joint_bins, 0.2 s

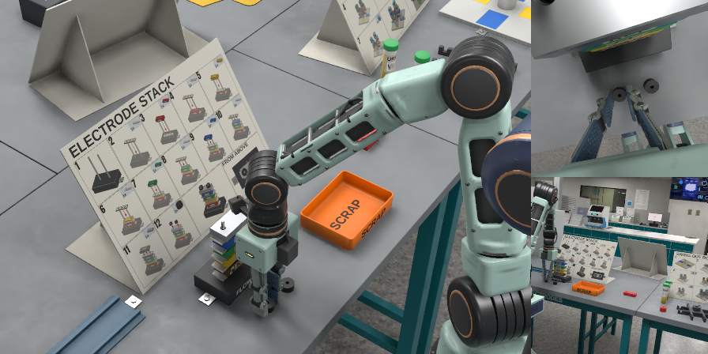R joints 38 17 57 125 -19 48 32, 385 82 25, -1 0 -100, -1 -100 0, 25. Torso joints 255. Base. Camera -180 880 1182, 43 -61 -67, -81 -59 1

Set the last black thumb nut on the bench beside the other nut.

126 130 126 128 126 127 130 79 128 128 128 128
